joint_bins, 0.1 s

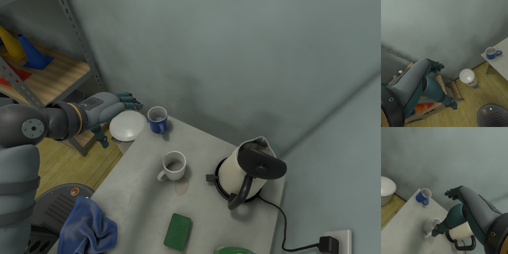R joints 70 109 -32 120 98 -74 14, 344 -385 302, 20 -12 -97, 98 6 19, 96, tips 15 -12 123, 21 106 124, 4 106 125, -13 107 122, -28 104 102. L joints 159 -2 -90 55 118 -107 61, 316 -63 502, 0 0 -100, -100 0 0, 96, tips 15 12 123, 21 -106 124, 4 -106 125, -13 -107 122, -28 -104 102. Torso joints 599. Camera 174 -644 707, 51 19 -84, 44 -89 7

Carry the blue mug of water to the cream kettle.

118 106 129 132 93 117 141 255 128 128 128 128 128 128 128 128 128 128 128 128 128 128 128 128 128 128 128 128 128 128 255 128 128 128 128 128 128 128 128 128 128 128 128 128 128 128 128
